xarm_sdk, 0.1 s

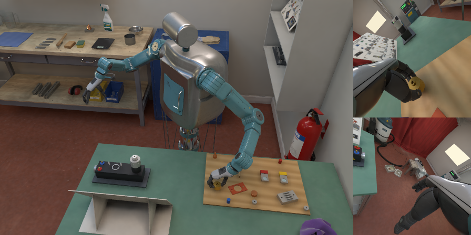R 472 -315 249, 0 0 -100, 100 0 0, 96, tips 15 -12 123, 21 106 124, 4 106 125. L 173 486 52, 0 0 -100, -85 53 0, 32, tips 15 -24 124, 24 -72 126, 6 -71 125. Base. Camera 866 1157 1283, -43 -64 -64, -83 56 -1
right.set_servo_cartesian([471.5, -314.5, 249.3, 180.0, 0.0, 90.0])
right.set_gripper_position(850)
right.move_thumb(15.0, -12.0, 123.1)
right.move_index(21.2, 105.6, 124.3)
right.move_middle(4.0, 106.3, 125.3)
left.set_servo_cartesian([173.1, 486.2, 51.5, 179.8, 0.0, -121.8])
left.set_gripper_position(282)
left.move_thumb(14.7, -24.3, 123.9)
left.move_index(23.7, -71.6, 125.6)
left.move_middle(5.8, -70.6, 125.0)
base.move(0.0, 0.0, 0.0)

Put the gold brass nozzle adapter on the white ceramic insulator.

right.set_servo_cartesian([471.7, -314.8, 249.2, 180.0, 0.0, 90.0])
left.set_servo_cartesian([201.1, 469.0, 78.6, 179.8, 0.0, -113.2])
left.set_gripper_position(153)
left.move_thumb(16.8, -43.2, 118.8)
left.move_index(22.6, -59.5, 122.5)
left.move_middle(5.7, -62.4, 122.4)
